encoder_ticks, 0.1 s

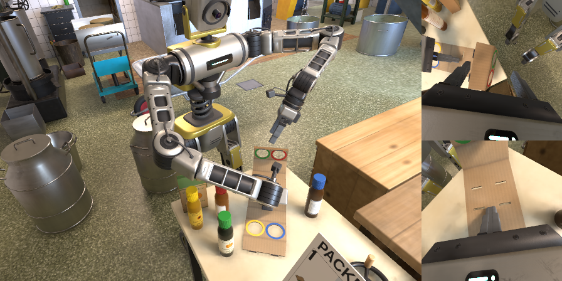R joints 67 28 -90 63 -62 78 -104, 441 -89 18, -42 50 -76, 76 65 1, 0. L joints 96 43 -106 119 -74 55 -76, 333 52 145, -16 -44 -88, -61 75 -26, 90. Torso joints 472. Base. Camera 819 -569 696, -66 47 -59, 62 79 -7
2816,2366,1024,2770,1343,2932,864,0,3135,2536,844,3405,1211,2678,1185,90,472,0,0,2048

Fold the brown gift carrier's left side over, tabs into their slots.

2811,2363,1020,2768,1339,2927,863,0,3134,2534,845,3402,1216,2681,1182,90,471,0,0,2048
